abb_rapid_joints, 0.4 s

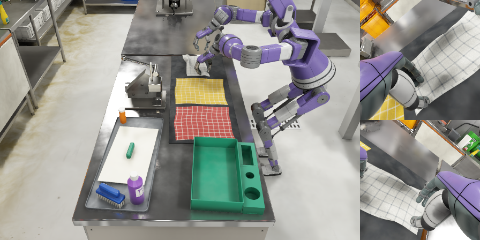R joints 116 40 -72 114 -125 92 -112, 552 -95 87, 0 0 -100, 100 0 0, 30, tips 15 24 124, 21 70 125, 4 70 125, -13 70 122. L joints 131 35 -101 111 61 -75 82, 546 68 22, -7 0 -100, -100 -1 7, 31, tips 15 -24 124, 21 -70 125, 5 -69 125, -12 -70 122. Torso joints 318. Base. Camera 698 1673 958, -1 -77 -63, -100 0 0
T_ROB_R: MoveAbsJ [116.3,39.5,-71.8,114.1,-125.0,92.1,-111.7], vmax, fine, tool0;
T_ROB_R: g_MoveTo 30.4;
T_ROB_R: Set_thumb [15.2,24.3,124.0];
T_ROB_R: Set_index [21.0,69.8,125.0];
T_ROB_R: Set_middle [4.1,69.7,125.0];
T_ROB_R: Set_ring [-12.8,70.1,122.0];
T_ROB_L: MoveAbsJ [131.5,35.5,-101.1,111.2,60.7,-75.0,82.1], vmax, fine, tool0;
T_ROB_L: g_MoveTo 30.8;
T_ROB_L: Set_thumb [15.0,-24.0,124.2];
T_ROB_L: Set_index [20.9,-70.4,125.3];
T_ROB_L: Set_middle [4.5,-69.3,124.7];
T_ROB_L: Set_ring [-12.4,-70.0,121.7];
Set_torso [317.7];
Set_base [0.0,0.0,0.0];

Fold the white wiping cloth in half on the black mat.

T_ROB_R: MoveAbsJ [116.3,39.8,-71.7,112.1,-125.0,90.8,-113.7], vmax, fine, tool0;
T_ROB_R: g_MoveTo 30.5;
T_ROB_R: Set_thumb [15.2,23.7,124.1];
T_ROB_R: Set_index [21.0,69.2,125.6];
T_ROB_R: Set_middle [4.2,69.2,125.1];
T_ROB_L: MoveAbsJ [133.4,36.8,-99.2,115.4,63.3,-78.3,83.3], vmax, fine, tool0;
T_ROB_L: g_MoveTo 30.1;
T_ROB_L: Set_thumb [14.5,-24.2,124.8];
T_ROB_L: Set_index [20.8,-69.2,125.0];
T_ROB_L: Set_middle [3.6,-69.3,125.7];
T_ROB_L: Set_ring [-12.1,-70.3,122.0];
Set_base [-0.1,0.0,0.0];
